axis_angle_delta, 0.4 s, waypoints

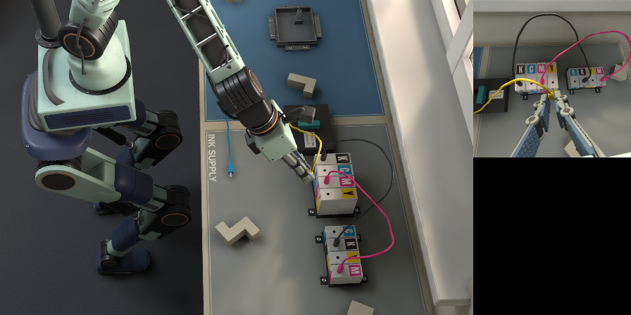R 442 -394 162, 47 -13 -87, 5 -98 17, 11. Base. Camera 196 -1036 1275, 9 53 -84, 99 -16 0

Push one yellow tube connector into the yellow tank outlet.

position: 4.1 -1.5 -0.3; rotation: 0.53 -0.74 -0.42 19.4; gripper: 0.0
